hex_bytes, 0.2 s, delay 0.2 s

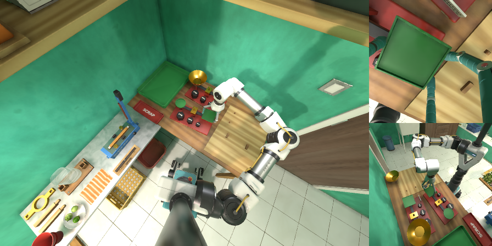R 209 823 389, 4 100 -2, 89 -5 -45, 81, tips 0 -82 199, 25 16 205, -25 16 205. Camera 935, 0 92 38, 100 0 0

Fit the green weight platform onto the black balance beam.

80980673B8008008008208007E47FB8128087F87ED8087F8
